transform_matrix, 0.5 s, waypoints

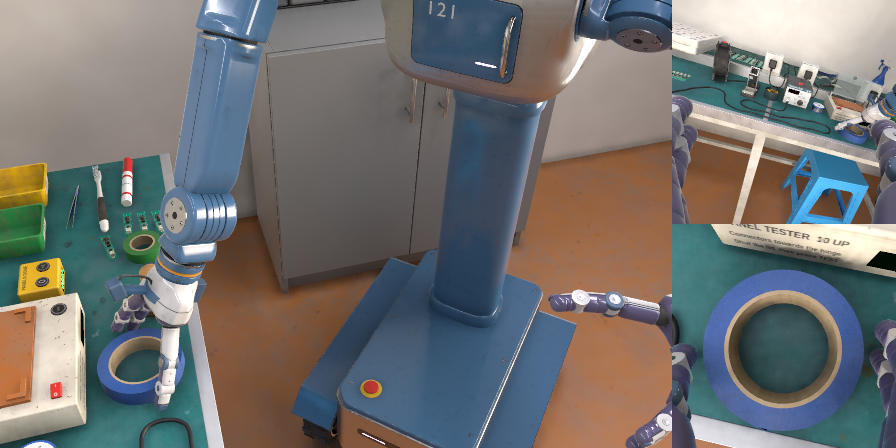R 671 -235 23, 40 -24 -89, -50 -86 0, 126, tips 0 -75 146, 12 74 147, -12 74 147. L 575 307 228, 73 -68 -6, -66 -72 23, 126, tips 0 75 145, 12 -74 147, -12 -74 147. Camera 1066 280 759, -67 -37 -64, -48 88 0
right matrix: 0.766 -0.503 0.400 0.671 -0.443 -0.864 -0.238 -0.235 0.466 0.005 -0.885 0.023; gripper: 0.126; thumb: 0.000 -0.075 0.146; index: 0.012 0.074 0.147; middle: -0.012 0.074 0.147
left matrix: 0.199 -0.655 0.729 0.575 0.133 -0.719 -0.682 0.307 0.971 0.232 -0.056 0.228; gripper: 0.126; thumb: 0.000 0.075 0.145; index: 0.012 -0.074 0.147; middle: -0.012 -0.074 0.147

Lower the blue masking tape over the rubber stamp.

right matrix: 0.765 -0.503 0.402 0.672 -0.443 -0.864 -0.238 -0.235 0.467 0.004 -0.884 0.023; gripper: 0.116; thumb: 0.000 -0.064 0.146; index: 0.012 0.062 0.147; middle: -0.012 0.062 0.147
left matrix: 0.199 -0.654 0.730 0.575 0.133 -0.720 -0.681 0.307 0.971 0.232 -0.057 0.228
